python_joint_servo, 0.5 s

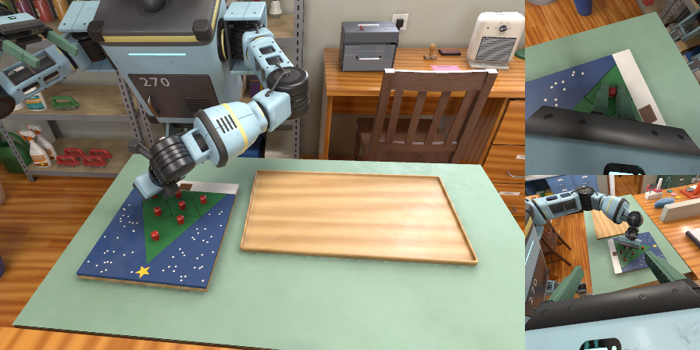R joints 94 40 -18 121 -73 87 -10, 412 -129 343, 15 85 -51, 99 -10 13, 110. L joints 113 30 -94 79 -53 75 -83, 510 67 39, -37 -52 -77, -82 58 0, 15. Torso joints 396. Base. Camera 1134 441 593, -78 -13 -61, -13 99 -4
right.servo_j([1.635, 0.691, -0.314, 2.117, -1.275, 1.526, -0.173])
right.gripper.move(0.110)
left.servo_j([1.969, 0.517, -1.648, 1.386, -0.924, 1.307, -1.452])
left.gripper.move(0.015)
torso.move(0.396)
base.move(0.000, 0.000, 0.000)

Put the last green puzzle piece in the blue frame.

left.servo_j([1.967, 0.516, -1.647, 1.385, -0.925, 1.306, -1.453])
left.gripper.move(0.029)
